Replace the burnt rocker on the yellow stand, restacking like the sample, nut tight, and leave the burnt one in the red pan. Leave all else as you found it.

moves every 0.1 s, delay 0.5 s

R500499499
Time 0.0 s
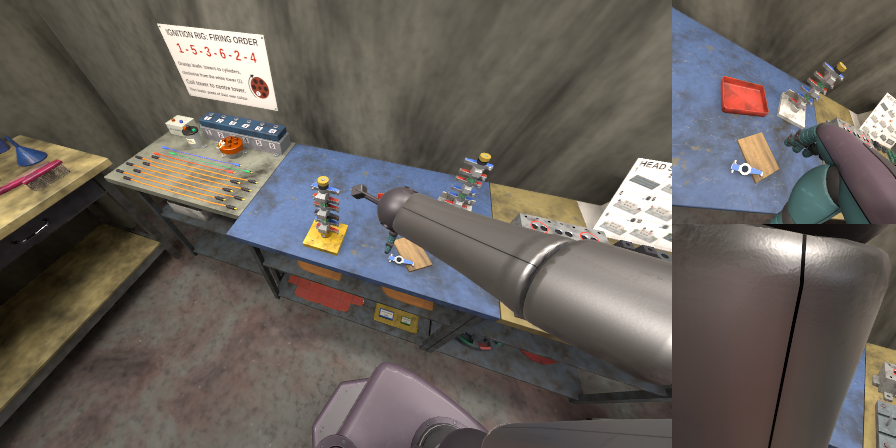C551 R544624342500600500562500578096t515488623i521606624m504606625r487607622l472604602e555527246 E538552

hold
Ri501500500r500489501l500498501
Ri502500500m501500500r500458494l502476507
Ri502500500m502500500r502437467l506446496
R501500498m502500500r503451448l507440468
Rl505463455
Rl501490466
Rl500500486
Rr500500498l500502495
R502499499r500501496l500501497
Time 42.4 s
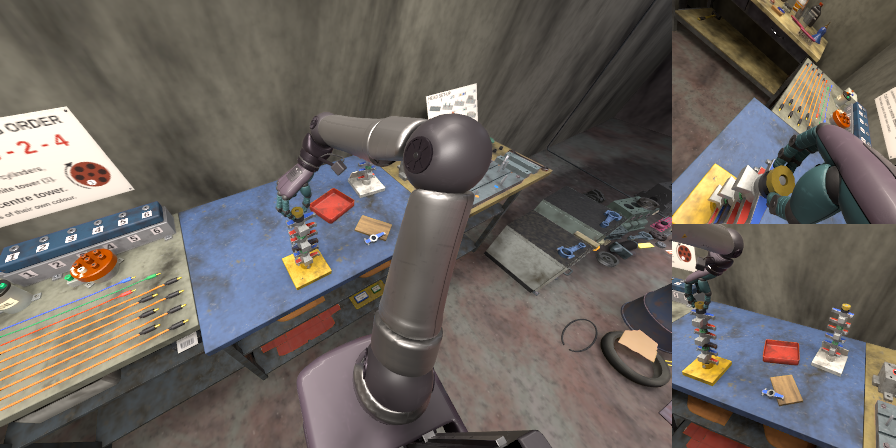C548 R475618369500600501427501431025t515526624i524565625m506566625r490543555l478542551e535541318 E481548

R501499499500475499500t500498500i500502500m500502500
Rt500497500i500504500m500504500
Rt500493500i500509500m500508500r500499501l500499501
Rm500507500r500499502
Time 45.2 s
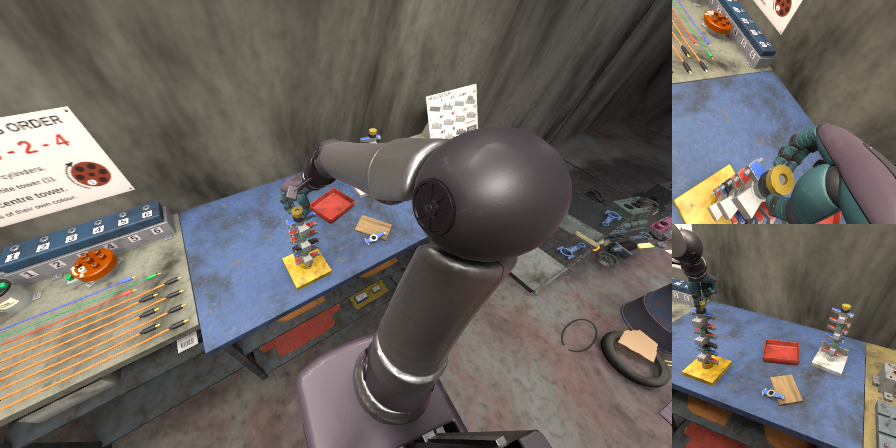C548 R475618370500600500420500560029t515524625i524567626m507568626r490540566l479539559e530527283 E481548

R501498500500434501500i499487497m500489496r500500497
R501498500500431501500m500489496r500500497l501501498
R501497499500431501500t502522493r500500497l500500498
R501497499500431500500
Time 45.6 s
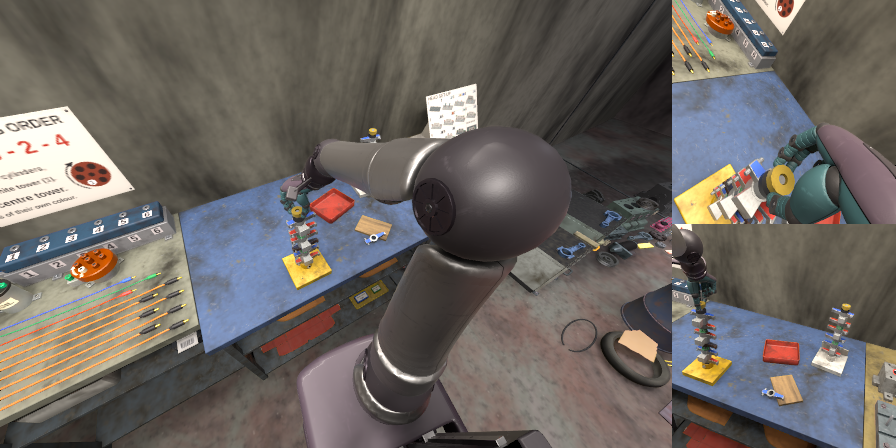C548 R475618370501600500412501548026t515526624i524567625m506567625r490540564l479539558e531528287 E481548

R501497499500431500500i498489496r500501497l500500498
R501497499500430500500
R501497499499432500500
R501496499499448500500r499501498l500501498
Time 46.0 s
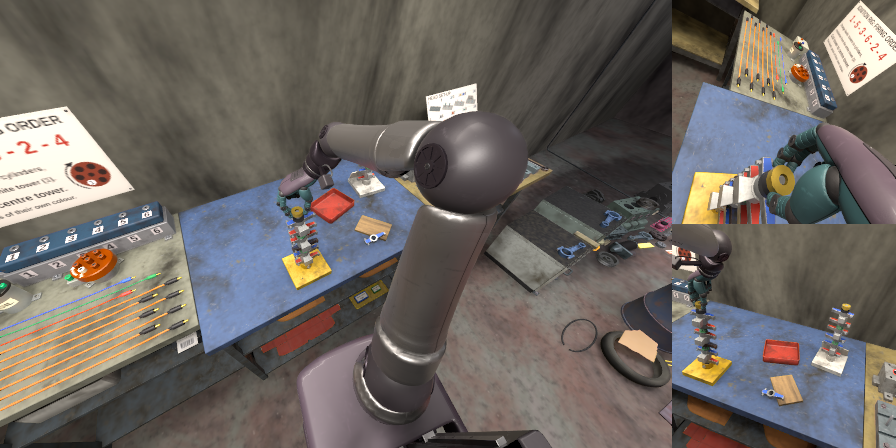C548 R475618370500600500403500476025t515526624i525566626m506567625r490540560l479540555e536534306 E481548

R501496499499469499500
hold
Rr500502499l500501499
hold
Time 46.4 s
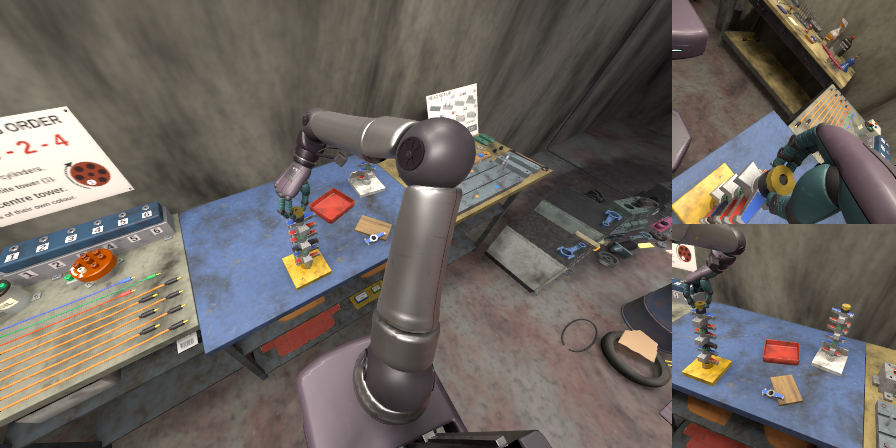C548 R475618369499600501448500415025t515526624i525566625m506567625r490541558l479540553e534545323 E481548

hold
Rt501514497i499493499m500493498
Rt500502500i500499500m500499500r500499500
Rt500498500i500502500m500502500
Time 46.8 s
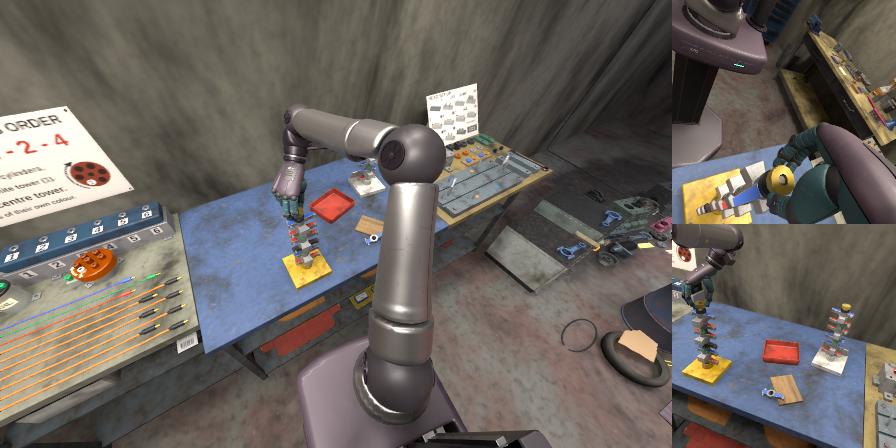C548 R475618369500600500472500404025t515526624i525566625m506567626r490542556l478541551e531548328 E481548

Rt500497499i500504499m500504499
R501499499t500494499i500508499m500508499r500499502l500499501
Rt500494500i499507500m500506500r500499504l500499504
Rt500496500l501498506
Rr500499506
R501500499500507500500
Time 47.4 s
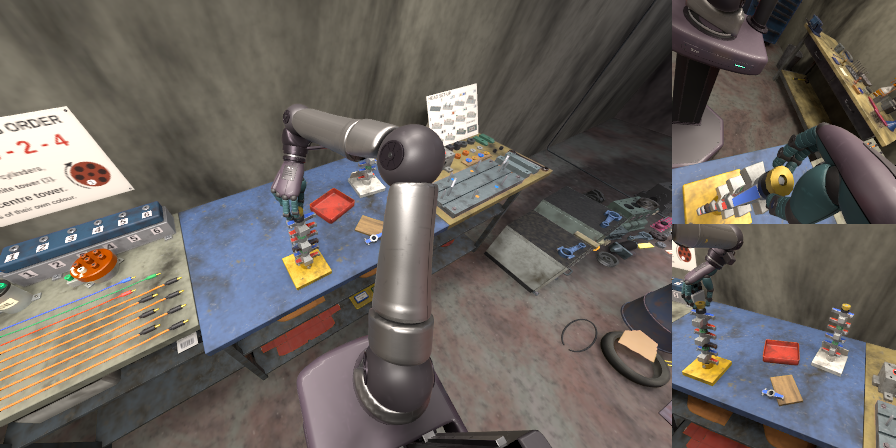C548 R475617369500600500472500404030t515524625i525567626m506569626r490542556l478541551e531548328 E481548

R501500499500524500500t501500500r500499505l500500502
R501500499501541500500r500500502
R502499499501553501500r500500502l500500502
R502499499500558501500
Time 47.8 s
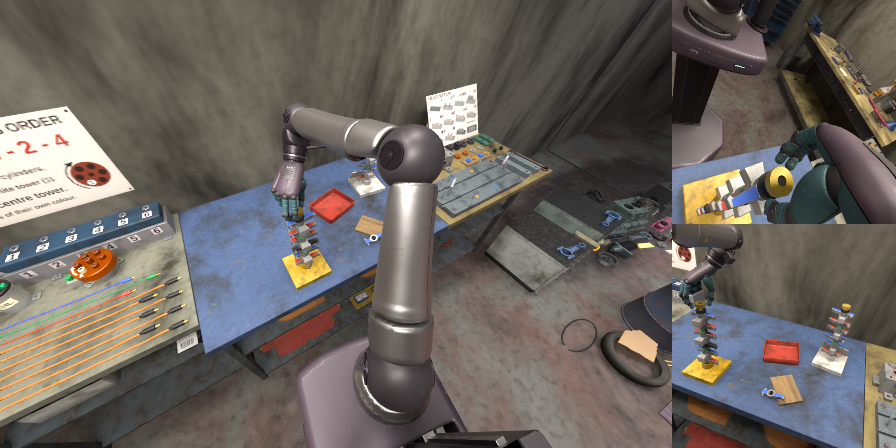C548 R475617370500600500472500404042t514518624i524575625m506575626r490541560l478539555e531549328 E481548

R501500499500560501500t500501500
R501500500500560501500
R501500499500560500500
R501500499500558500500
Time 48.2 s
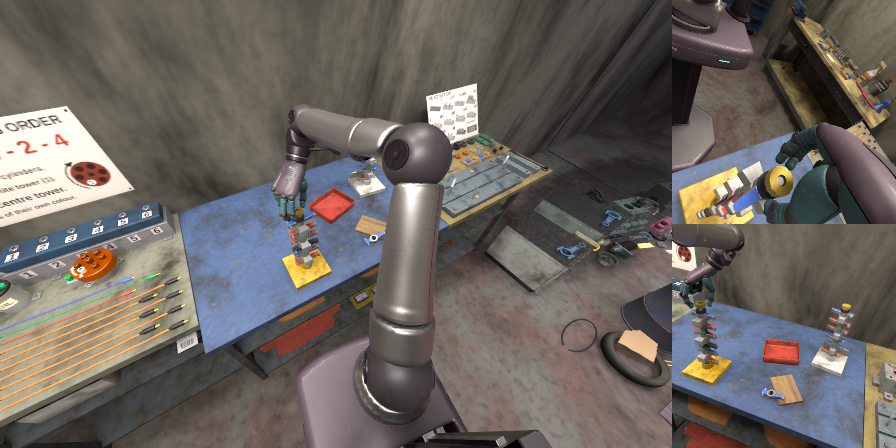C548 R475617369501600500448500415042t515518624i524575625m506575626r490540565l478539558e535544322 E481548

R501500499500556500500
R501500500501548501500t500505500i500495500m500494500
R501500500501535501500
R501500499501521500500i500495500m500494500
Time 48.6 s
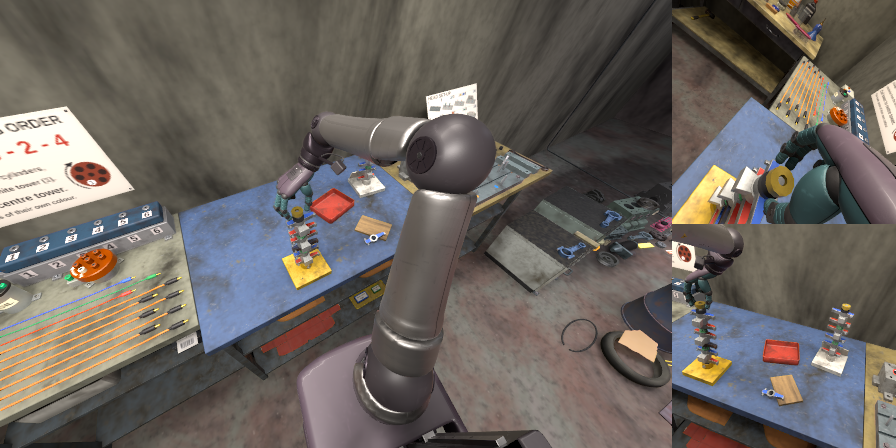C548 R475618370500600500406500465042t515519624i524575625m506575626r490540566l478539559e537535307 E481548

Rt500504500i500495500m500494500
Ri500495500m500494500
Rt500504500i500495500m500499499
R502499499500491500500t500505499i499497499m500496498
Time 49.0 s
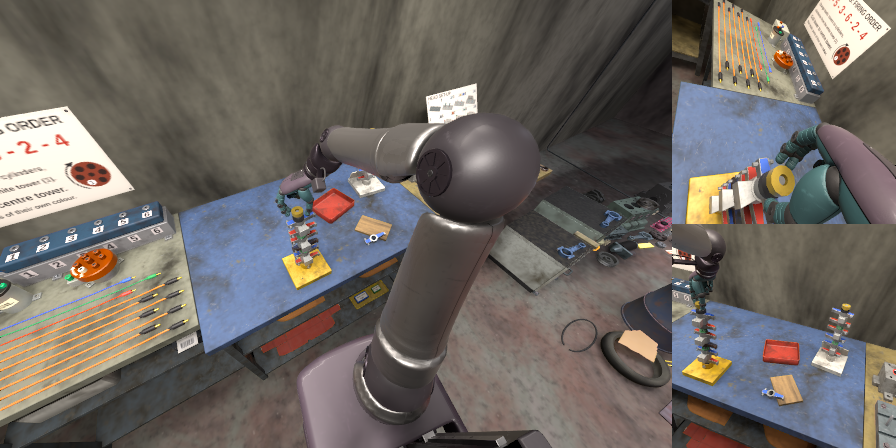C548 R475618370500600499403500524036t515521624i524572625m506572626r490540566l478539559e533529292 E481548

R502499499500471500500t501513497i499494498m499492497r500500497l501500498
R501498499500449500500t501516496i499493498m499490497
R501498500500435501500t501513496m500491497r500500497l501501497
R502497500500429501500t501515496i499492498m500490497r500500497
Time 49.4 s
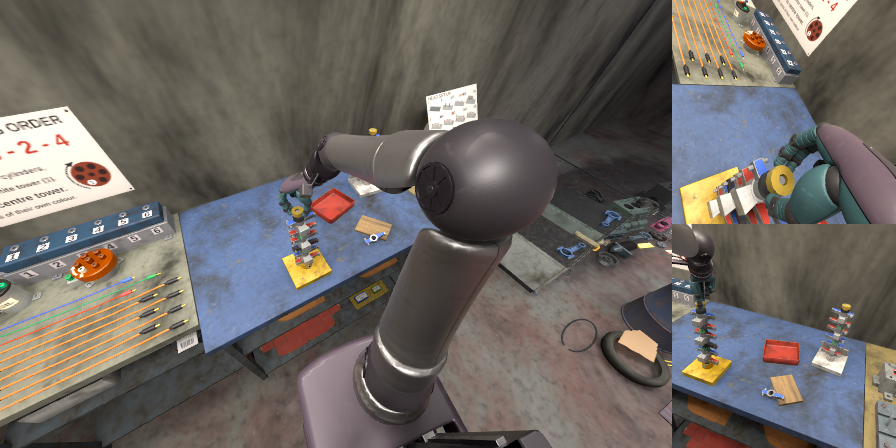C548 R475618370500600500407500536028t515524624i524567626m507567626r490540566l478539559e532528289 E481548

R502497500500427501500t501518495i499491497m500490496r500500497l501500498
R502496499500435500500t500520494i499490497m500489496r500500497l500500498
R502497499499456500500t500521494m500488495r500500497l500500498
Rl500500498
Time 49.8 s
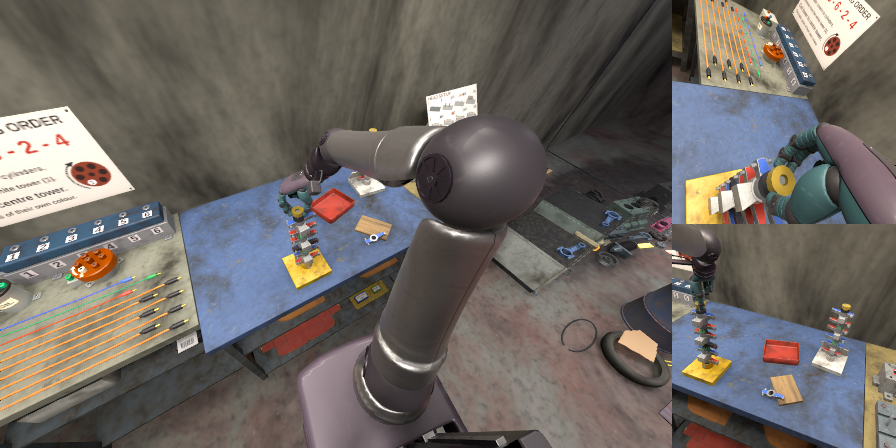C548 R475618370501600500400501504026t516526624i524566625m506567626r490540563l479539557e535532301 E481548

R501497499r500501498l500501498
R501497499
hold
Rt501517495i498492498m499489496r499501499l500501499
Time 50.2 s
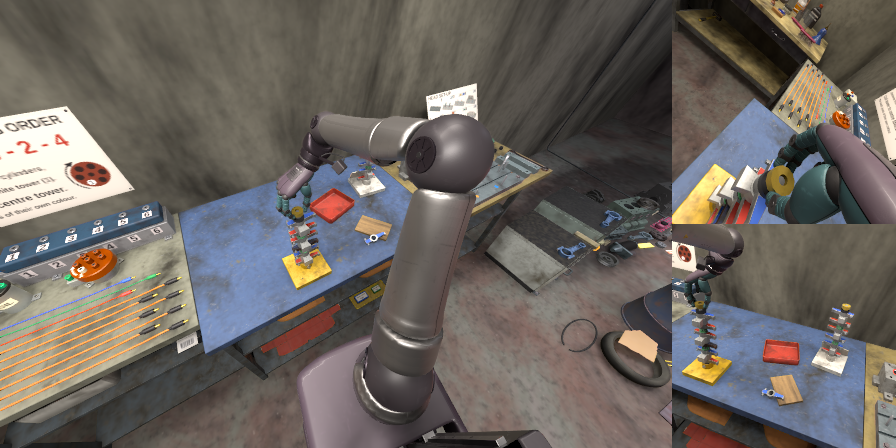C548 R475618369500600501426500433025t516526624i524566625m507566626r490540560l479540554e536542319 E481548

Rt500507498i499496499m500495498r500500499l500500499
Rt500499500i500501500m500501500r500499500l500499500
Rt500497500i501503500m500503500l500499501
Rt500496500i500504500m500504500r500500501
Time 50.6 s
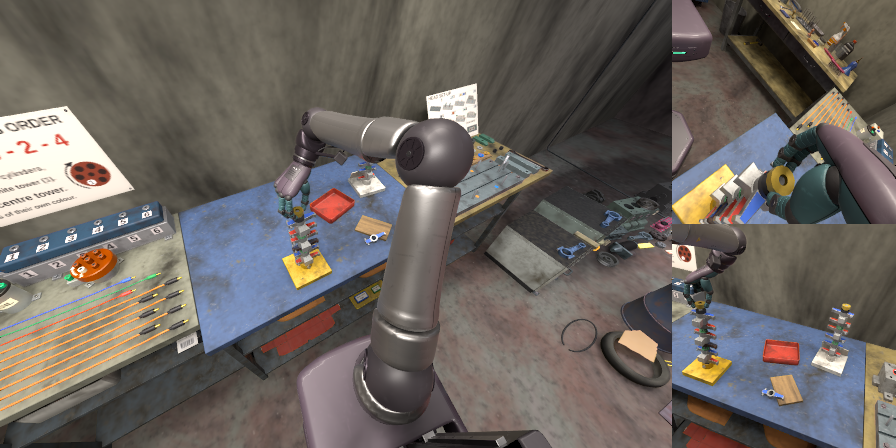C548 R475618369500600500434500425025t515526624i524566625m507567626r490541557l478541552e536543321 E481548

Rt500493500i500507500m500508499r500500503l501499502
Rt500495500m500506499r500499503l501498503
Rm500503500r500500506l501499505
R501500499500501500500
R501500499501515500500l500500502
R501500499501533500500r500500502l500500502e502482472
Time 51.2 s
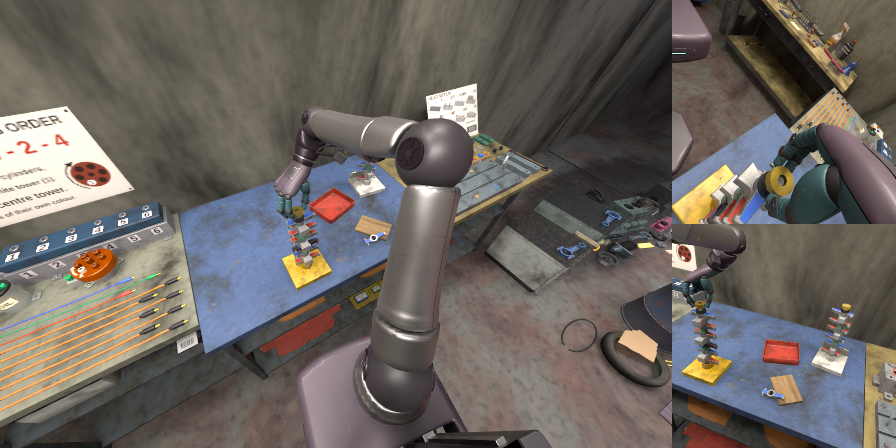C548 R475617370500600500434500425033t515522624i524570625m507571626r490540558l478540552e536543321 E481548

R501500499501548500500
R501499499500556500500r500500502
R501500499500559501500l500500501
R502500500500560501500
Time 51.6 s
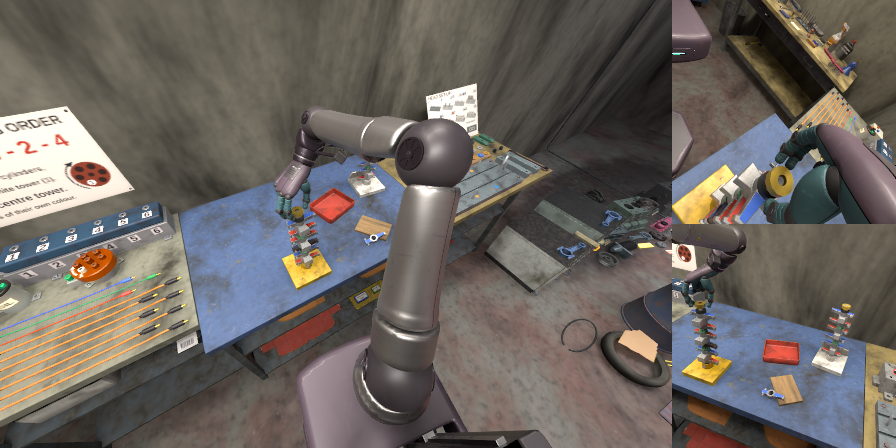C548 R475617370500600500433500425042t515518624i524575625m507575626r491540564l479539557e536542320 E481548

R502501499500559500500
R502500499501559500500
R501500499501557500500
R501500499501553500500t500503500i499496500m500496500
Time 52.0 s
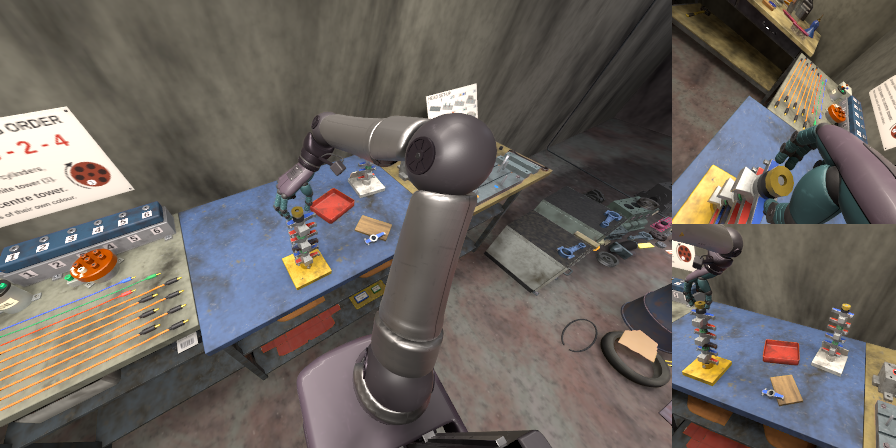C548 R475617369501600500409501459042t515518624i524575625m507575626r491540566l479539559e536536310 E481548

R501499499501541501500t500505500i499495500m500494500
R500499499501528501500i500495500m500494500
R500498500t500504500i500495500m500494500
Rt500504500i500495500m500494499
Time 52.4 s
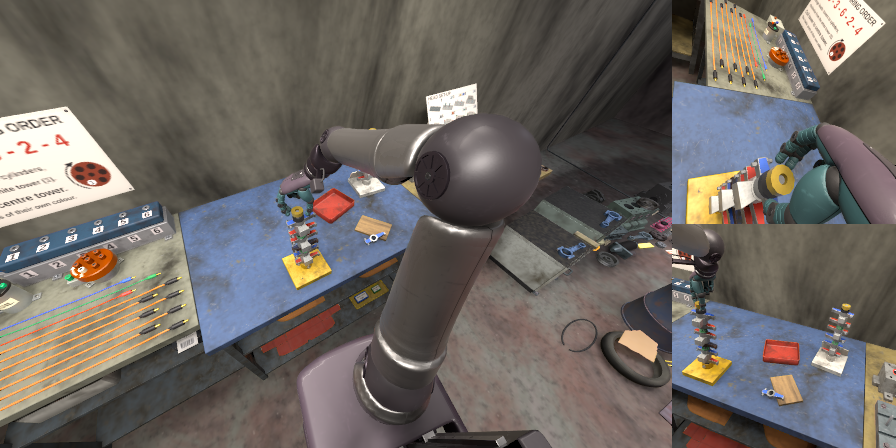C548 R475618370501600499403501524042t515518624i524575625m507575626r491540566l479539560e533529293 E481548

R501499500500502500500i500494500m499499499
R502500499500499500500t500501500i500500499
R502500499500486500500t500506499i499496499m499495499r500500499l500500499
R502499499500468500500t501514497i499493498m500491498r500500497l501500498
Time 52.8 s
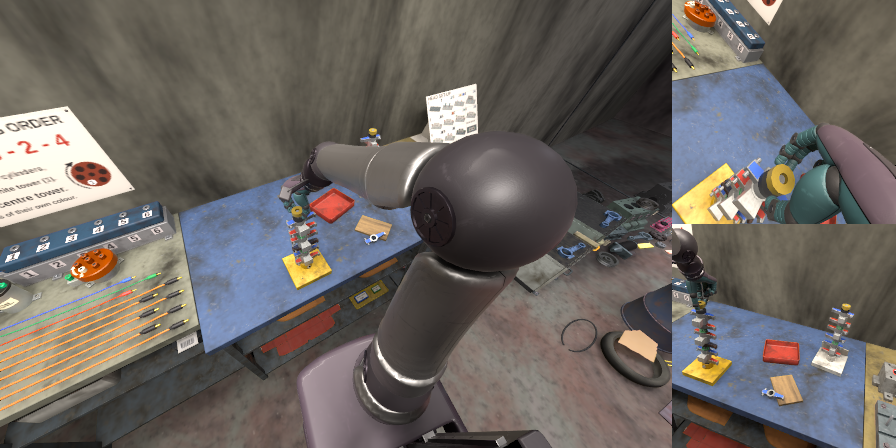C548 R475618370500600500429500570032t515522624i524570625m507570626r491540566l479539560e529527280 E481548

R502498499500451500500t501515496i499490498m500490497l501500497
R501498499500438500500t500516495i499490497m500490496r500500497e520512552
R501497499500431501500t500518495i498489497m500489496r499500497l501500497
R502497499500428501500m500488496
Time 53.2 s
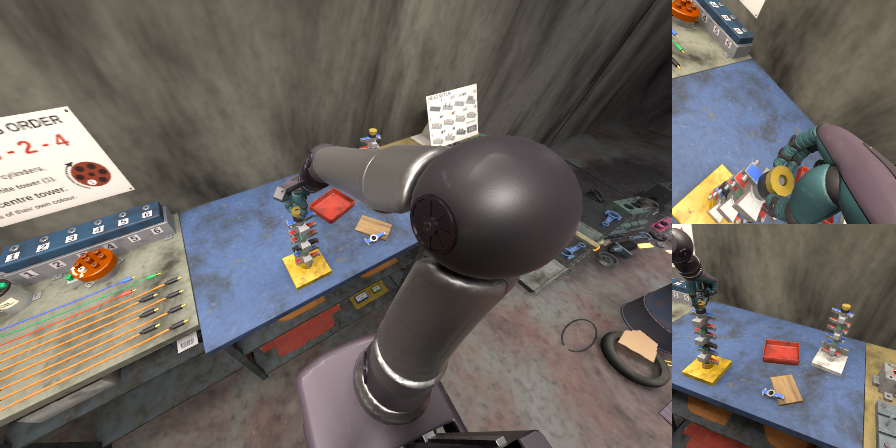C548 R475618370500600500430500572029t516524624i524568625m506568625r491540566l479539560e529527280 E481548

R502496500500436501500t501519494m500489496r500500497l500500498
R502497500500456501500l500500498
Rr500501497l500501498
R502497499
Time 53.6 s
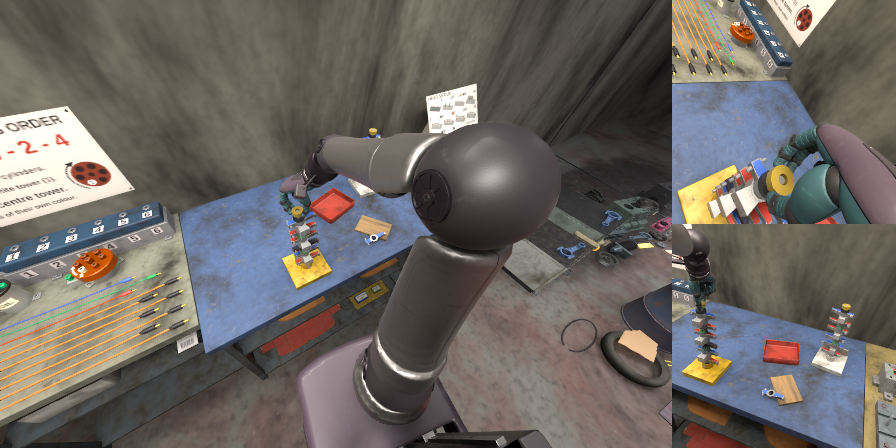C548 R475618370501600500407501536025t516526624i524566625m506567625r491540563l479539557e532528289 E481548

hold
Rr500501498l500501499
Rt500516495i499491497m499490496
Rt500507499i500496499m500496499r500500499
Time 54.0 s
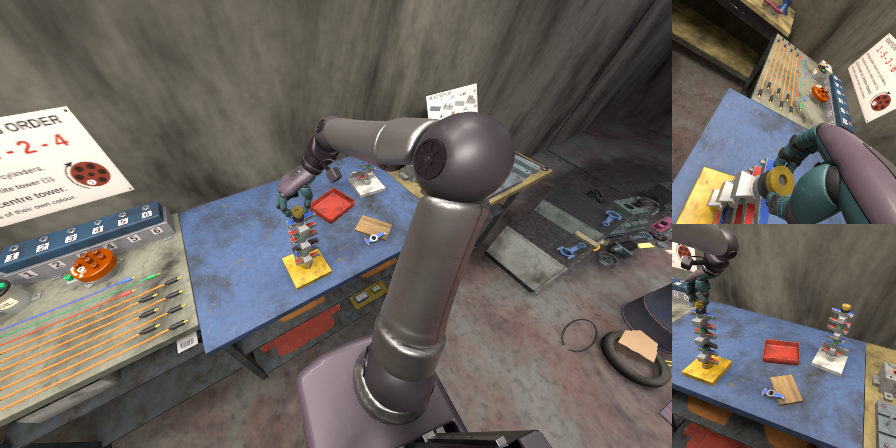C548 R475618369500600500407500463025t516526624i524566625m507566626r490540560l479539554e538536310 E481548

Rt500499500i500501500m500501500r500499501l500499501
Rt500497500i500503500m500503500
Rt500496500i499504500m500504500
Rt500493500i499508500m500507499r500500503l500500502
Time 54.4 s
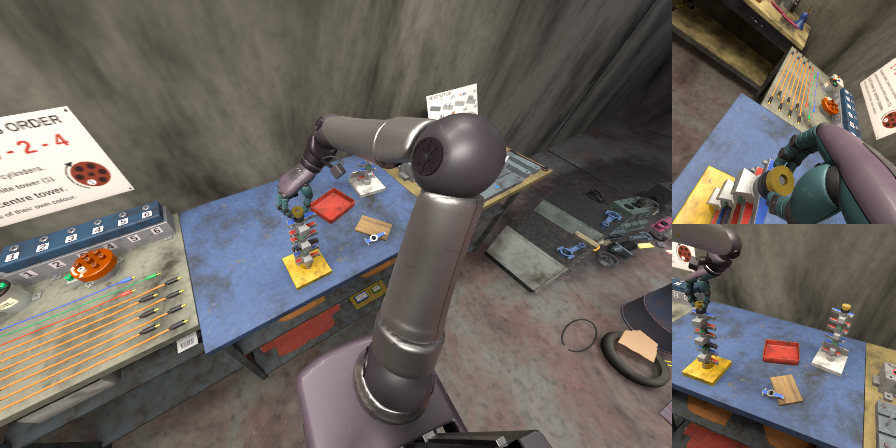C548 R475618369500600500409500459025t516526624i524566625m506567626r490541557l479541552e538537310 E481548

Rt500495500i500506500r500500504
Rm500503500r500499503l500500504
R500500499500501500500r500500502
R500500499500515500500r500500502l500500503
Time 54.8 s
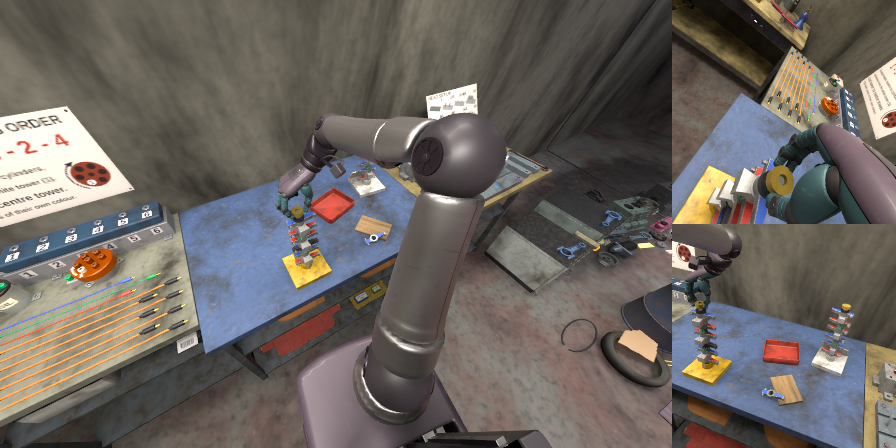C548 R475617370500600500409500459032t515523624i524569625m506570626r490540558l478540553e537536310 E481548

R500500499500533500500r500500502l501500502
R501499499500549500500r500500502
R501499498500556500500r500500502l501500501
R502500499500559500500l500500501
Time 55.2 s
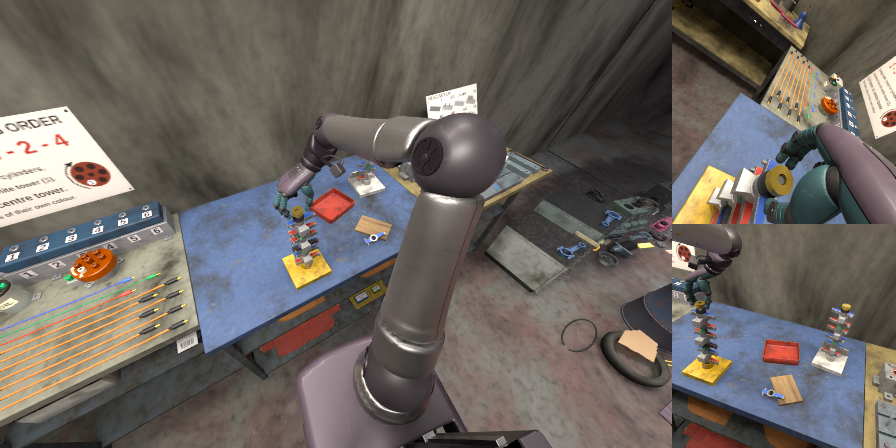C548 R475617370500600500408500460042t515519624i524575626m506576626r490540562l478539557e537537310 E481548

R502501499500559500500r500500502
R502500500501556500500
R501500499501552500500
R501499499501547500500
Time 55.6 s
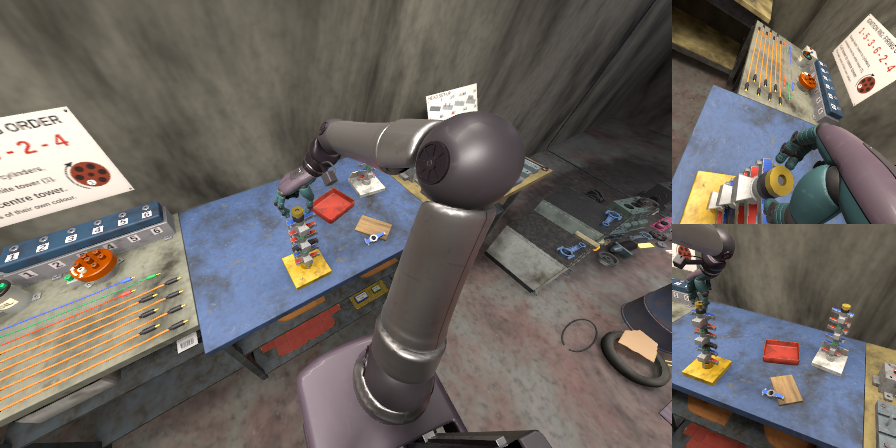C548 R475617370500600500400500502042t515518624i524575626m506575626r491540564l479539559e535531298 E481548

R500499499501542501500
R500499499501538501500e491499482
R500499499501533501500t500504501i500495500m500494500
R500499499501525500500
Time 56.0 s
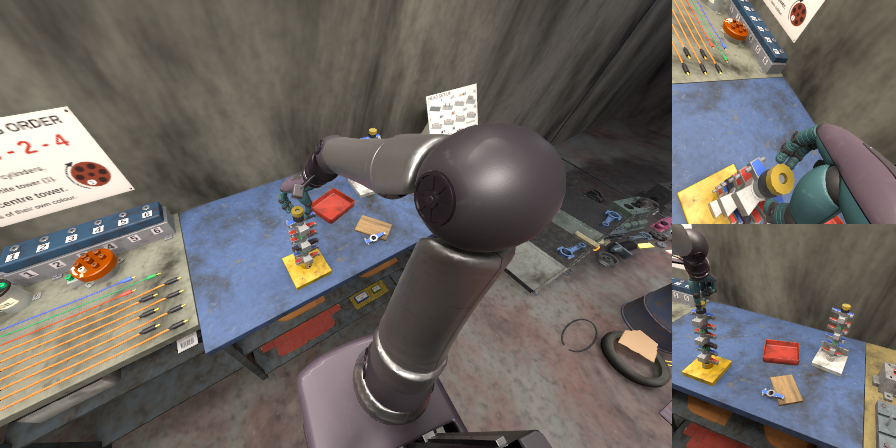C548 R475618370501600499421501561042t515518624i524575626m506575626r491540566l479539559e530527283 E481548

R500498500501517500500t500505500i500495500m500494499
R501499500500509500500t500506500i500494500m500494500
Ri500494500m500499500
Rt499505500i500499500
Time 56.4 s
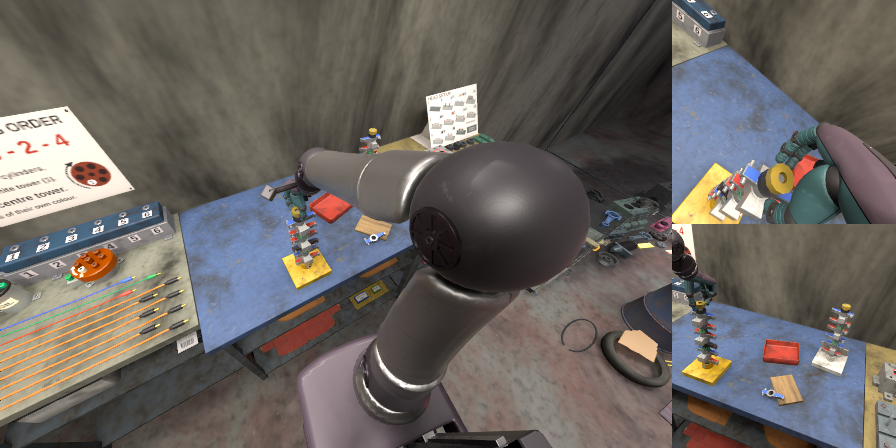C548 R475618370500600500454501589040t515519624i524574626m506574626r491540566l479539559e527527277 E481548

R502499499500496500500t500506498i499497499m500495498r500500499
R502499499500486500500t501513496i499492498m500491497r500500497l500500498
R502499500500476500500t502518495i499489497m499488496l501500497
R502499500500469500500t501519494i498488497m499488496r500500497
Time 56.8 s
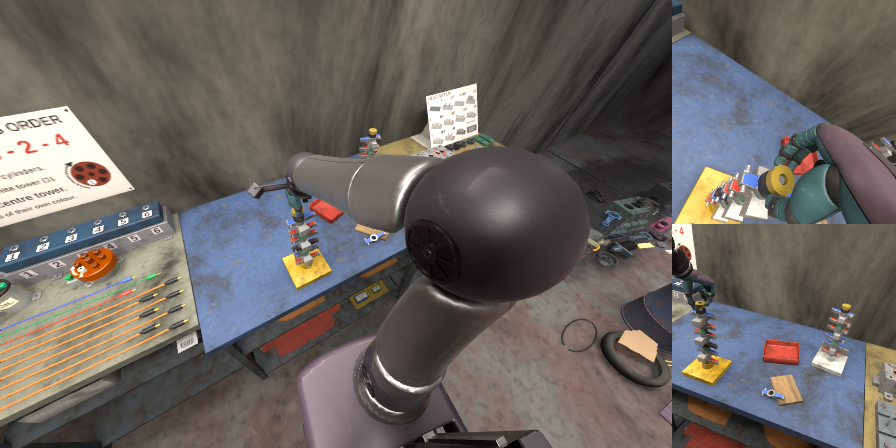C548 R475618370500600500468500595029t516525625i524568626m506569626r491540566l479539559e527527276 E481548

R502498499500465500500t501520494r500500497l501501498e506501513
R501498499500459501500t500520494l500500498
R501497500500454501500r500500497l500500498e514503529
R501497500500447501500
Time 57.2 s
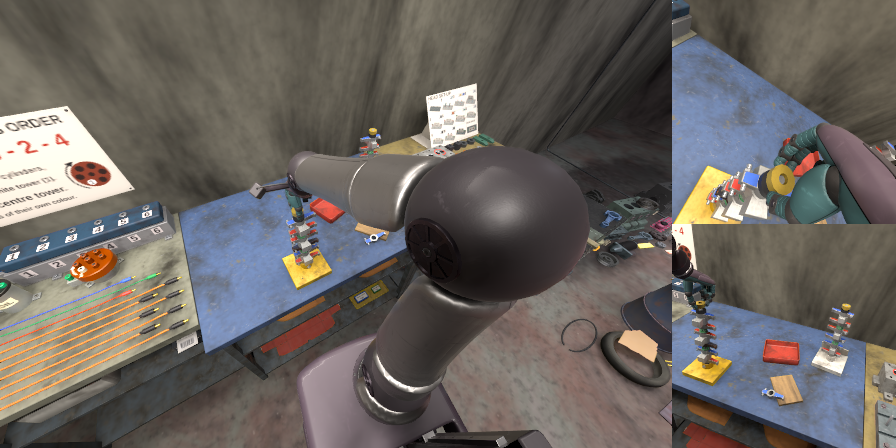C548 R475618370500600500457501590026t516527624i524567626m506568626r491540564l479539558e527527276 E481548

R501497499500440501500i499489497r499500497l500501498
R502496499500441502500
R502496499500458502500
Rt499520494r500501499l500501498
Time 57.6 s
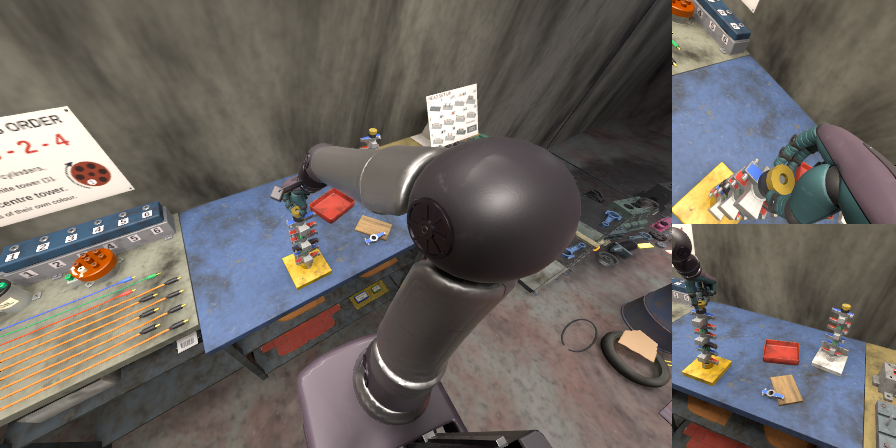C548 R475618370501600499424501565025t517527624i523567626m506567625r491540561l479540555e529527281 E481548

hold
R501497499500498500500
Rr500501499
hold
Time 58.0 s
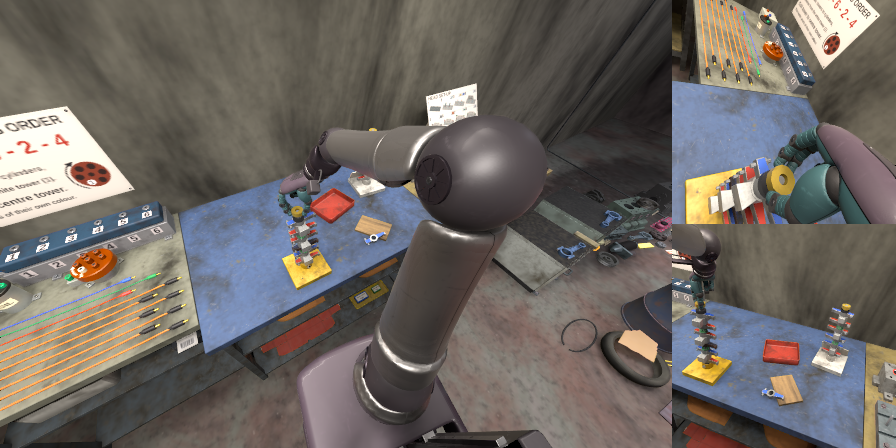C548 R475617369500600500400500509025t516527624i524567626m506567626r490540558l478541553e534530296 E481548

Rt500517495i499491497m500490496
Rt500507498i500496499m500496498
Rt500499500i500501500m500501500r500499501
Rt500497500i500503500m500503500
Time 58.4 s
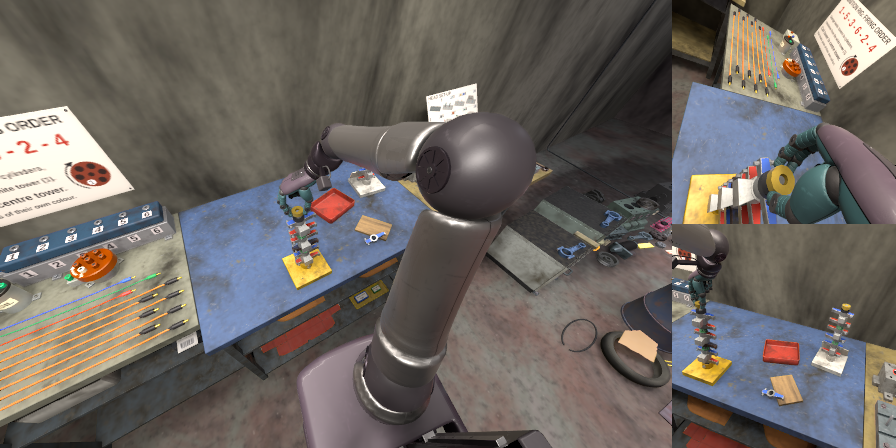C548 R475617369500600500400500502025t515527624i524567626m506568626r490541557l478542551e535531298 E481548

Rt500496500i499505500m500504500
Rt500493500i499508500m500507500r500500503l500499503
Ri500505500m500505500r500499504
Rt500497500l501497504
R501500499500501500500m500500499r500501504l501499504
R501500499500515500500r500501504l500499504
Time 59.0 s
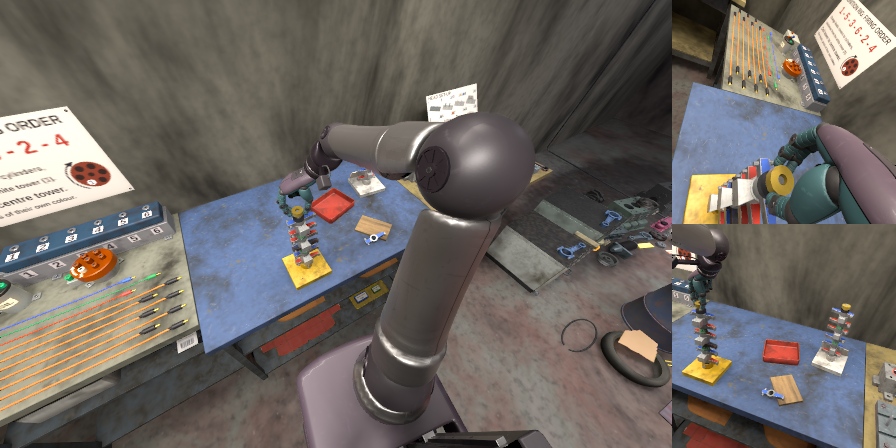C548 R475617370500600500400500502030t516525624i524569626m506570626r490540557l478542551e535531298 E481548

R501500499500533500500
R501500498500548500500r500500502l500500502
R501499498501556500500
R501500499501554500500
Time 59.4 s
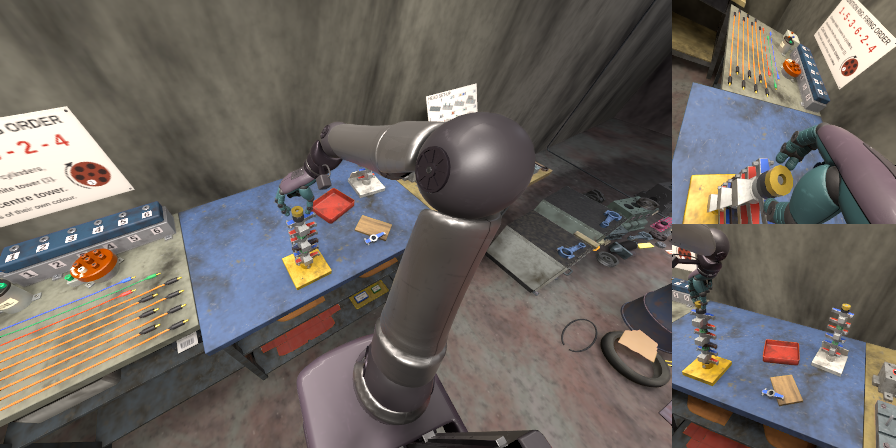C548 R475617370500600500400500502042t515519624i524575626m506576626r490539561l479539555e535531298 E481548

R501500500501548500500
R501499500501543500500
R500499500501539501500
R500499499501537501500
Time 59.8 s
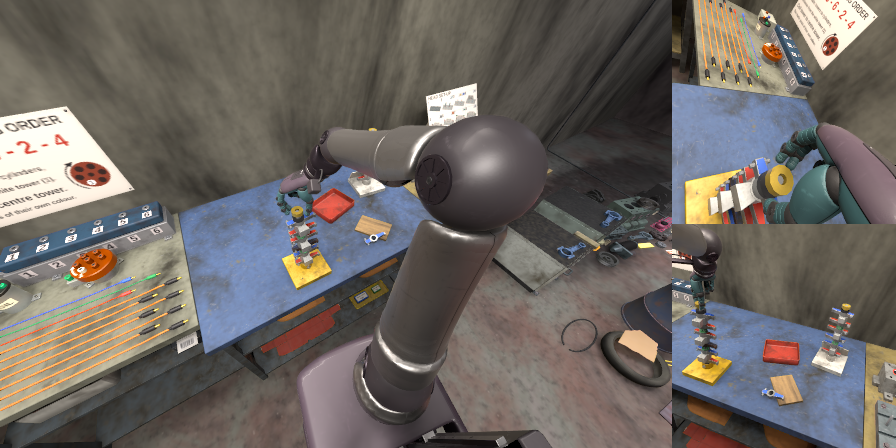C548 R475617370500600499407501537042t515519624i524575626m506575625r490540565l478539559e531528287 E481548

R500499499500536501500
R501499499500537500500
R501499500500540500500
R501499501501540500500t500505500i500495500m500496500
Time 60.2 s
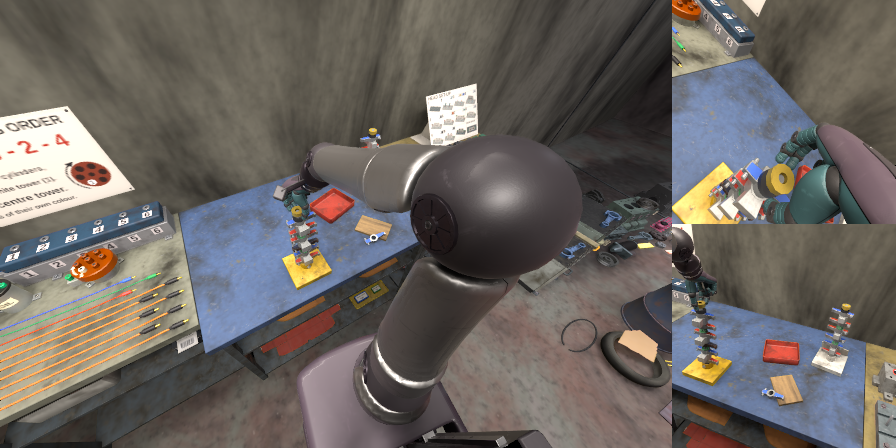C548 R475618370501600499439501579042t515519624i524575626m506575625r490540566l478539559e528527278 E481548

R501499502502532500500
R501499501502522500500t499505500i500494500m500496500
Rt499504500i500494500m500496500
Rt500504500i500494500m500496500
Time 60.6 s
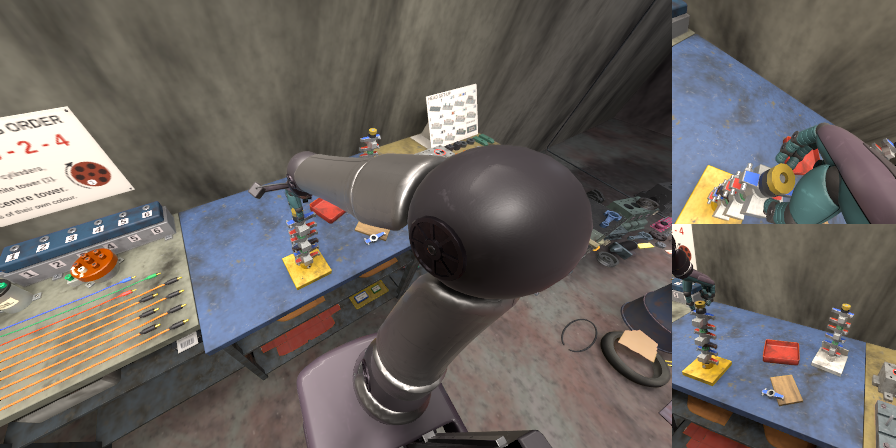C548 R475618369500600499475501597042t515519624i524575626m506575625r490540566l478539559e527527277 E481548

Rt500501500i500499500m500496500
R502499499500498500500i499497499m501500500
R502499499499487500500t501509498i499493498m500497499r500500499l500500499
R502499499499475500500t502517495i499490497m500493497r500500497l501500497
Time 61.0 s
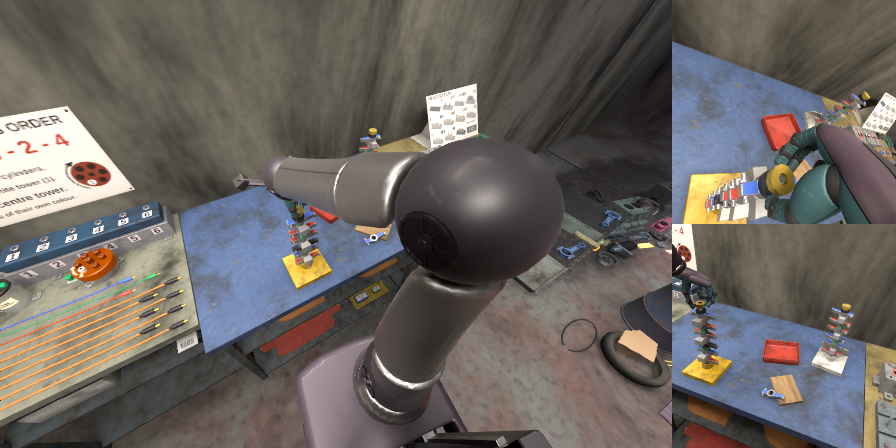C548 R475618370500600500507500600033t515523624i524570626m506571625r490540566l478539559e525527279 E481548

R502499499499465500500t502519495i499489497m499492497
R502498499500462500500t501520494i498488497m500491497r500500497l501501497
R502498499501463501500r500500497
R502498499501464501500i498487497l500500498
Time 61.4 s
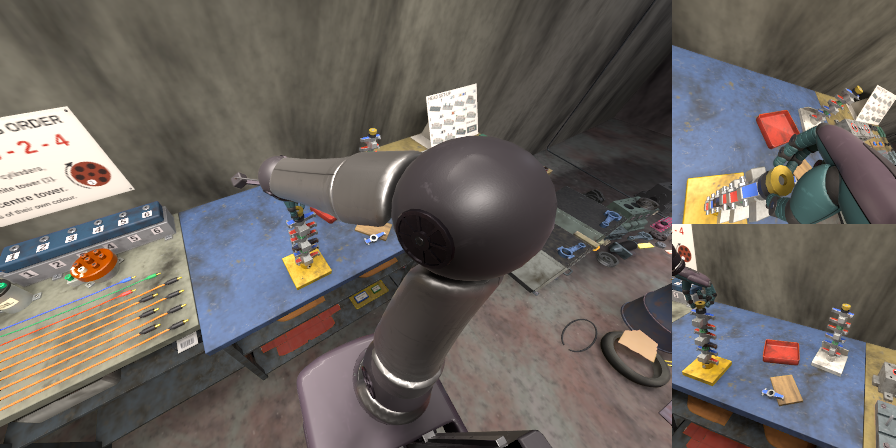C548 R475618370500600500510500600029t515524625i524568626m506569625r490540565l478539559e525527279 E481548

R502498499501465501500r500500497l500500498
R501498500501464500500
R501497499500460500500r500501497l500501498
R501497500500455501500e511503526
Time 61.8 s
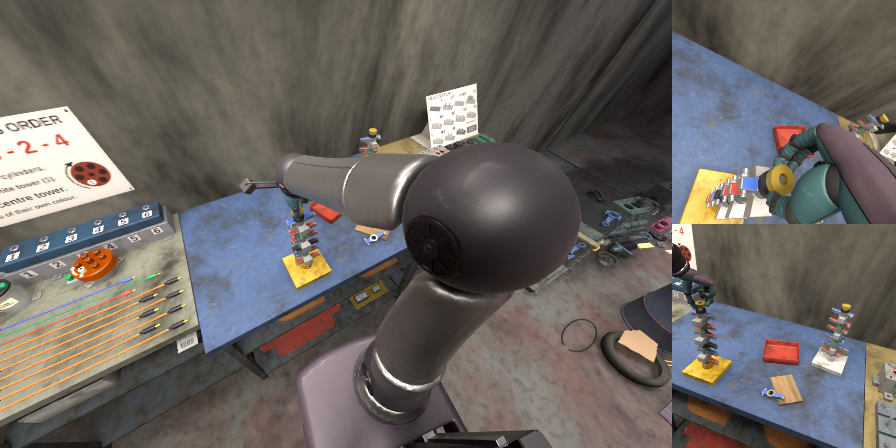C548 R475618370501600499474501597026t516527624i524567626m506568625r490540562l479540556e527527276 E481548

R501496500500456501500
R501496499500469502500i498488496r499501499l500501499
hold
R501497499500494501500
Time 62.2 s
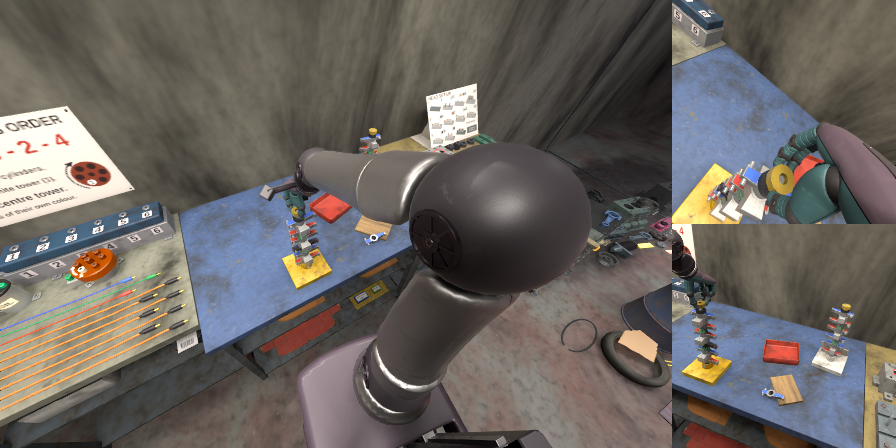C548 R475618370501600500443501582026t515527624i525567626m506568625r491540559l479540553e528527277 E481548

Rr500501499
hold
R501497499500499500500
R501497499500486500500
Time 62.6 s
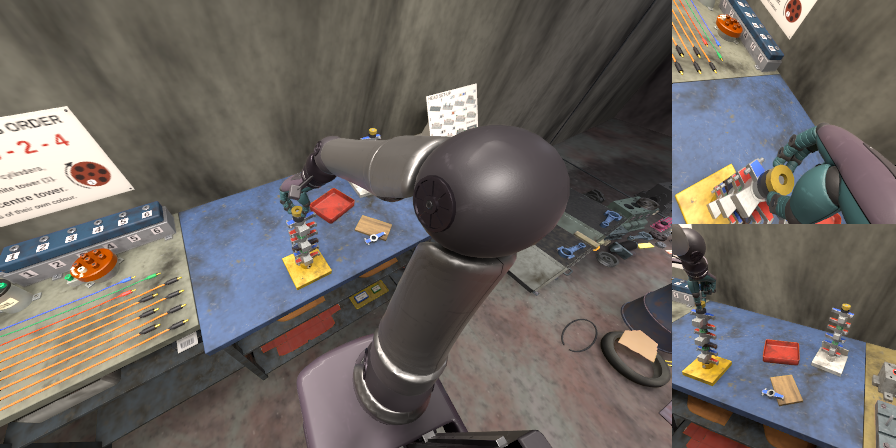C548 R475617370500600500412500547026t515527624i525567626m507568625r490541557l478541552e531528286 E481548

R501497499500466500500
R501497499500449500500
R501497499500440500500
R501497499500437501500
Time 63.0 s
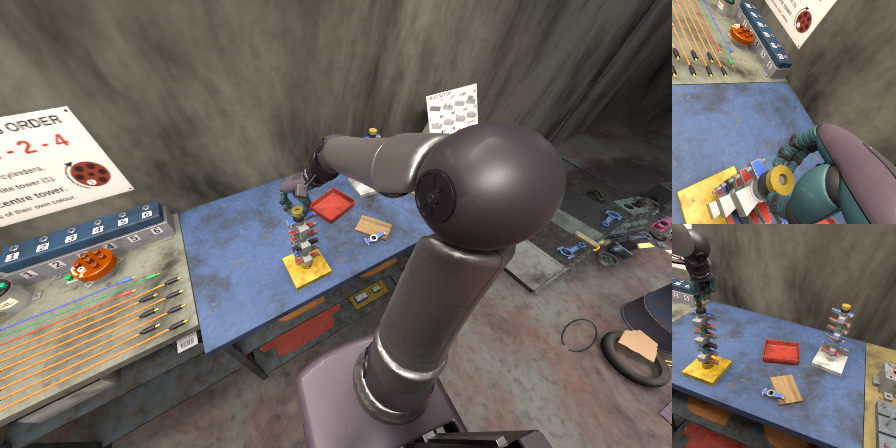C548 R475617370500600500410500544026t515527624i525567626m507568625r490542556l478542551e532528287 E481548

R501497499500436501500
R501497499500436500500
R501497499500436500500
R501497499500436500500
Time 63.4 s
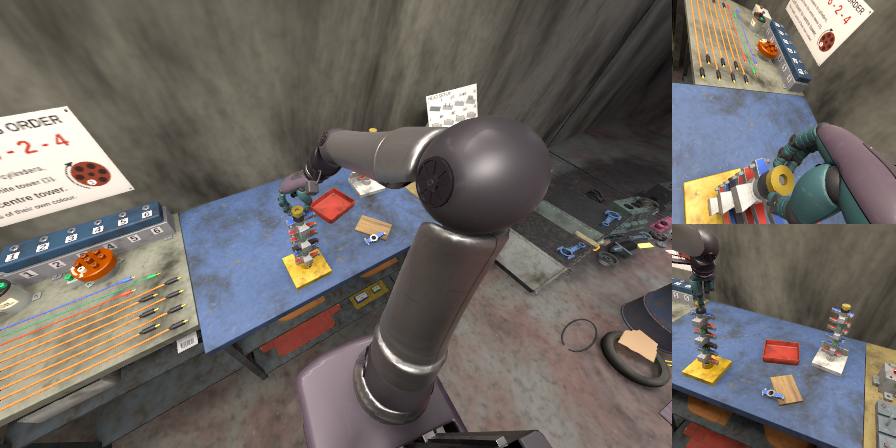C548 R475617370501600500400501509026t515527624i524566625m507568625r490542556l478542551e535531298 E481548

R501497499499436500500
R501497499499436499500
R501497499500437499500
R501497499500450499500
